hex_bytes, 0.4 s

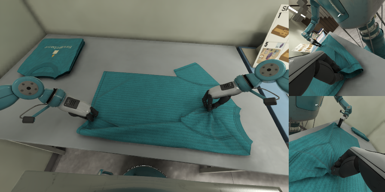R 285 461 250, -3 98 -17, -98 1 22, 0, tips 14 41 125, 21 46 124, 5 51 126. L -224 469 204, 8 100 6, -99 7 12, 0, tips 16 -35 125, 22 -51 126, 4 -48 125. Base. Head 3 56. Camera 494, 0 83 56, 100 0 0

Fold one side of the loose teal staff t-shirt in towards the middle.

800800800800800800FFF80080080080080080080080080081980884D800800800FFF800800800800800800800800800800800800800800
